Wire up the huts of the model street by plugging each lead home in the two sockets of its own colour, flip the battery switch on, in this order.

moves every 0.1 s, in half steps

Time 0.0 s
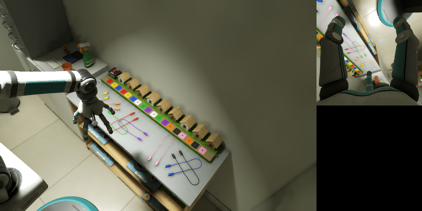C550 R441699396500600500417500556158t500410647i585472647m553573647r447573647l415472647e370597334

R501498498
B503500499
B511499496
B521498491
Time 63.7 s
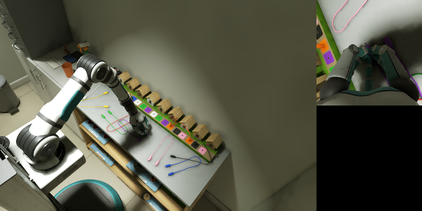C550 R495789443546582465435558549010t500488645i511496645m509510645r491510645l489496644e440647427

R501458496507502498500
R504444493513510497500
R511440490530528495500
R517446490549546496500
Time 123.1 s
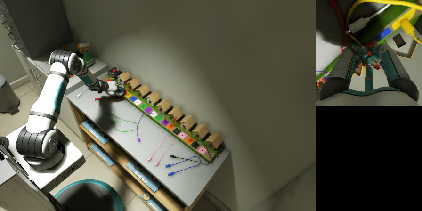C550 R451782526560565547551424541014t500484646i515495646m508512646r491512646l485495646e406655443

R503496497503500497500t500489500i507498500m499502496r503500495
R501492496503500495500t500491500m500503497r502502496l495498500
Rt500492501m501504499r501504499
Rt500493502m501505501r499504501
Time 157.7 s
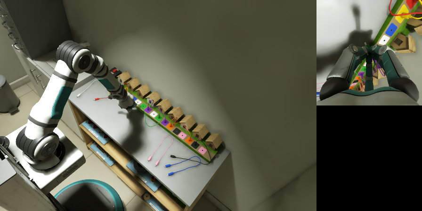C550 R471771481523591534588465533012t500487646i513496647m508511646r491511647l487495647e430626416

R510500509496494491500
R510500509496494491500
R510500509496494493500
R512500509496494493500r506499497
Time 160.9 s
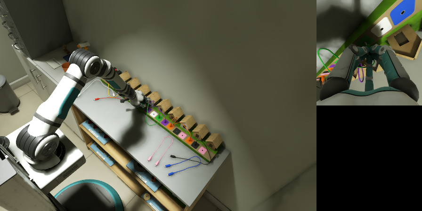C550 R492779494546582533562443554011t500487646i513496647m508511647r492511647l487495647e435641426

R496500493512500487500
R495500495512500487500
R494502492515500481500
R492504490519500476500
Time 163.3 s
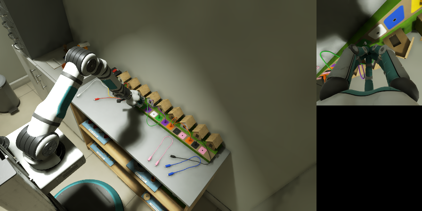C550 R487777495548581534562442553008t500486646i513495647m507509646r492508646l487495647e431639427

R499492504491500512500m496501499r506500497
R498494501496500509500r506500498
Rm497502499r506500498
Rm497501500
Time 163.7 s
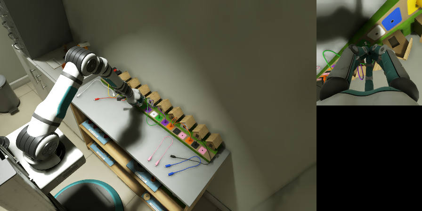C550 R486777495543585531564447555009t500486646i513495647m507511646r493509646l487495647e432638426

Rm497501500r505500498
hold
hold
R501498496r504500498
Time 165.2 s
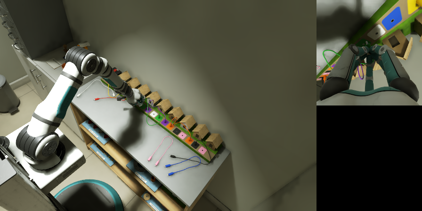C550 R486776495543585531564447555010t500486646i513495647m507511647r493511647l487495647e432638426

Rr502499499
Rm498499499
hold
hold
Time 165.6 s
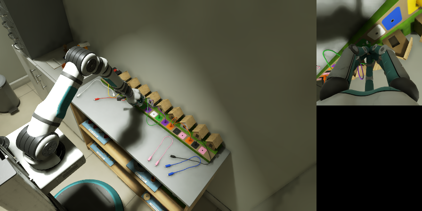C550 R486776495543585531564447555010t500486646i513495647m508511647r493511646l487495647e432638426

Rr501499499
hold
hold
Rr501500499
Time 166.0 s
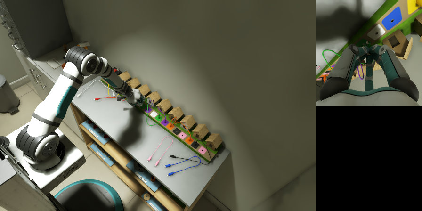C550 R486776495543585531564447555010t500486646i513495647m507511646r493510646l487495647e432638426

R495496495
R476486479501500504500
R455476467502500509500r501500500
R460478471503504511500m499499499
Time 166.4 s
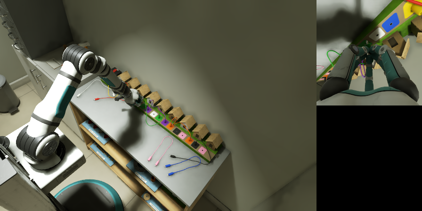C550 R481774492541586532566448555010t500486646i513495647m507511646r492510646l487495647e430634424

R476490481505508514500m499499500
R487498488507510514500
R490498491507508512500r501501500
R488496491507508512500m500500499
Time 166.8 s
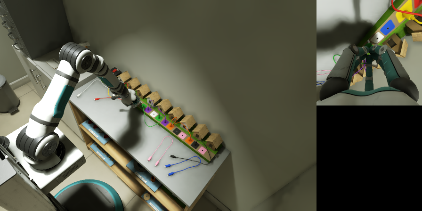C550 R477773490535588533574453548010t500486646i513495647m507510647r492510646l487495647e429631422

R486496490505510514500
R486496490505510514500
R488496491507508512500
R487498488507508512500m500500501r500500501
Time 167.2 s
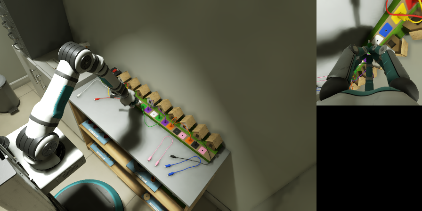C550 R474772489528589535581458541011t500486646i513495647m508511646r493511646l487495647e430629420

R487496488507510512500
R488496491507510512500
R488498491507510514500
R486500490506512516500
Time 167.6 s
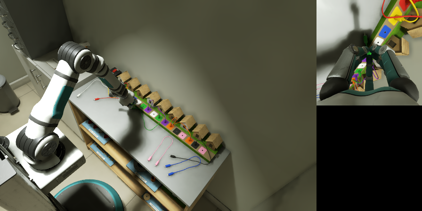C550 R471772487523590537588465533011t500486646i513495647m508511647r492511647l487495647e430628419

R486500490508516519500r500500499
R488500491509516521500
R488500491508516523500
R487498493507516522500
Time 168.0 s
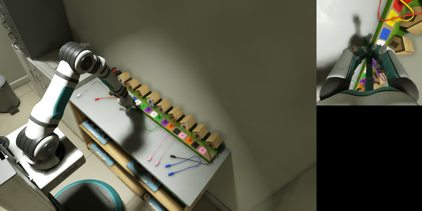C550 R468772486513591540595477521011t500486646i513495647m508511647r492511646l487495647e432627417

R486500492508518525500
R478502488507522537500
R473506485508526550500
R471508484502522556500
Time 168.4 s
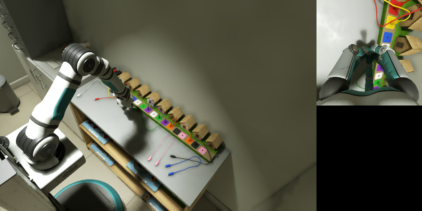C550 R463773484496590544600502504011t500486646i513495647m508511647r492511646l487495647e435628415

R471514484493516558500
R471518486483508558500
R468526488471502556500
R468534488462498550500
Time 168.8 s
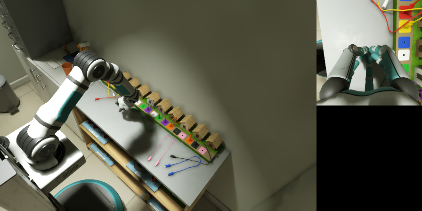C550 R456777482462586535590542494011t500486646i513496647m508511647r492511646l487495647e443637417

R471542490461496537500
R477544494467494522500
R485544494479496511500
R491536496490498506500
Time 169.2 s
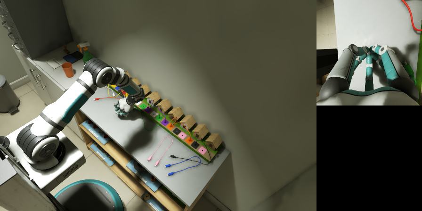C550 R451786480445583513581556484011t500486646i513496647m508511647r492511646l487495647e447652424

R497520497
hold
hold
Rt500499500i501500500m501501500r499501500l499500500
Rt500495500i504499500m503504500r497504500l496499500
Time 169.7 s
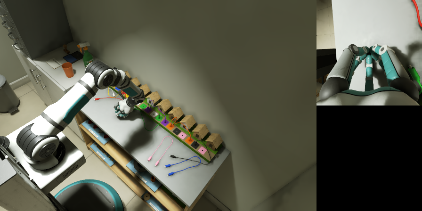C550 R450789480444582512581557484011t500486646i513496647m508511647r492511646l487495647e447655425

Rt500492500i507498500m505507500r495506500l493498500
Rt500490500i510497500m506509500r494508500l490497500
Rt500489500i511496500m507509500r493509500l489497500
Rt500491500i510497500m506508500r494508500l490497500
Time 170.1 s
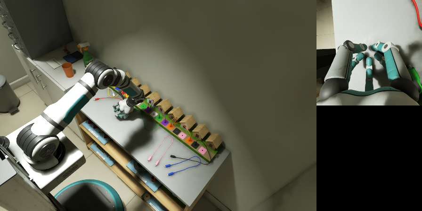C550 R450789480444582512581557484031t500476646i522493646m514519647r487518646l478493647e447655425

hold
hold
Rm502503500r499502501
Rr499502501
hold
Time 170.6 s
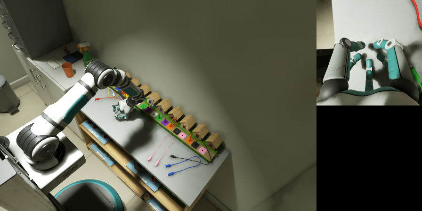C550 R450789480444582512581557484042t500470646i528491646m517524646r483523646l471491647e447655425

Rm501503501r498503501
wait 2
R501488498r498503501
R501474498
R498452499499502502500m501500500r500501500
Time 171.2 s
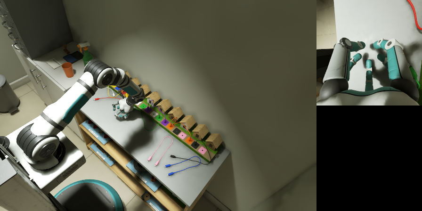C550 R450786480444582512581557484046t500470646i528491646m518526647r481526647l471491647e447653425

R498432499m500499500r501499500
R499420498500500500500
R501418496
R501444496
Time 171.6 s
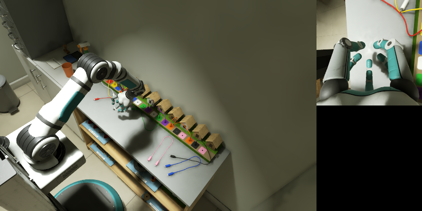C550 R450770480444582512581557483045t500470646i528491646m518525647r482525647l471491647e443642421

R501476498
hold
hold
R519486491496502491500
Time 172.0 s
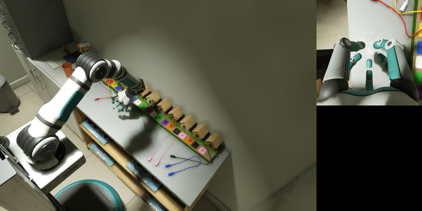C550 R450768480445582511581557483044t500470646i528491646m518525647r482525647l471491647e443640420

R542474482492504475500
R571480473484506457500
R594500467480510443500
R609514464483512440500
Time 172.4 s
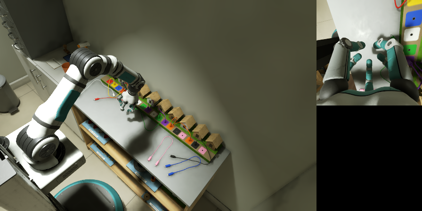C550 R468767474475597504593525473044t500470646i528491646m518525647r482524647l471491647e440633417

R609522464487514447500
R602528465491516463500
R591530468496516476500
R571532475499512487500
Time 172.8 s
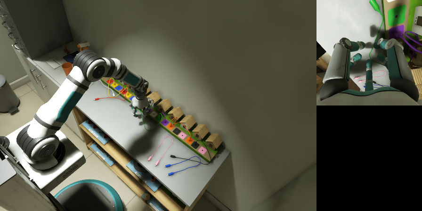C550 R489773468499600500593501462044t500470646i528491646m518525647r482524647l471491647e443635416

R546530483499508496500
R521520491
R505506495
hold
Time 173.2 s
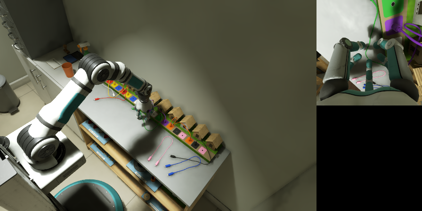C550 R493777466499600499592500460044t500470646i528491646m518525647r482524647l471491647e446639416

hold
R501518498
R501538498502500499500
R501550498
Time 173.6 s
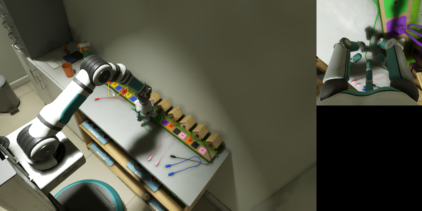C550 R493782466500600500592500460044t500470646i528491646m518525647r482524647l471491647e447641417

R501548498
R499542498
R499534498
R499524498
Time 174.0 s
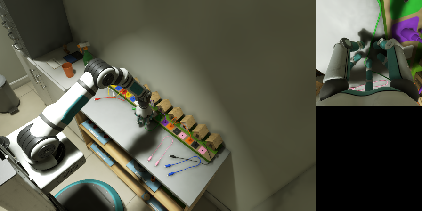C550 R493791466500600500592500460044t500470646i528491646m518525647r482524647l471491647e450648419

R501516498
R502506499
R501504498
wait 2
Rt500503500i497501500m498497500r503498500l503501500
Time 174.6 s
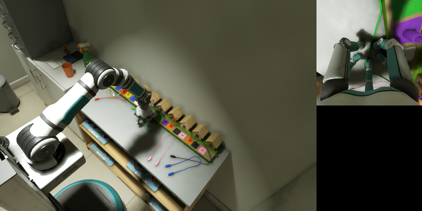C550 R493792466500600500592500460044t500470646i528491646m518524646r482524647l471490647e450649420

Rt500506500i494502500m496495500r505495500l507502500
Rt500509500i491503500m494492500r506492500l510503500
Rt500511500i489503500m493491500r507491500l511504500
Rt500505500i496501500m497496500r502497500l504502500
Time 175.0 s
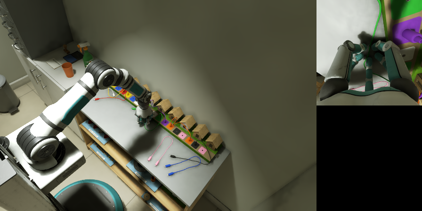C550 R493792467500600500592500460027t500479646i521493647m513518647r487517647l479493647e450649420

Rt500504498i494502497m496495497r504495497l506502497
Rt500504498i493502497m496494497r504494497l506502497
hold
Ri496501499m498497499
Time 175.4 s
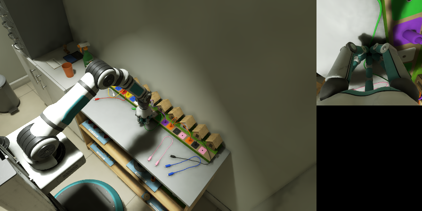C550 R493792467500600500592500460013t500485644i513495644m508511644r492511644l486495644e450649420

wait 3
Rl501501500
hold
hold
Rr501499500l501500500
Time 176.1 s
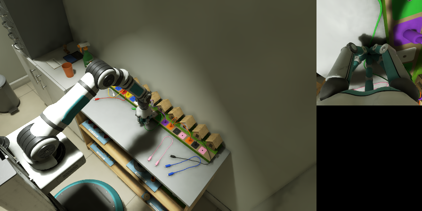C550 R493792466500600500592500460011t500486644i512496644m508511644r492510644l488496644e450649420

R495500495
R487500493m499499500
R474500489t500500501
R457500483i499501500
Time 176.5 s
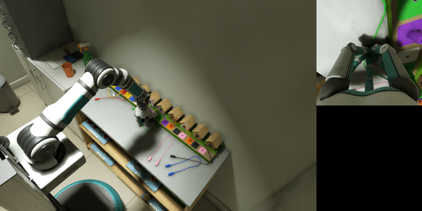C550 R491792465500600500592500460009t500487644i512496644m508510644r493510644l488496644e449648420

R442500477
R431500472t500500501m499499499l501501499
R424500468i498500499r501499499
R418500466m499498499r501498499
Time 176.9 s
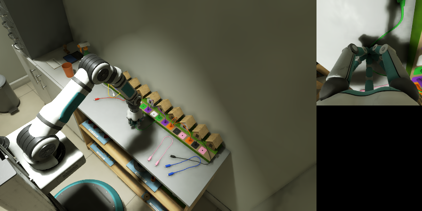C550 R477792460500600500592500460008t500488644i512496644m507510644r493510644l488496644e444641420

R416500466l502500500
R420500467
R426500468
R433500472i498501500
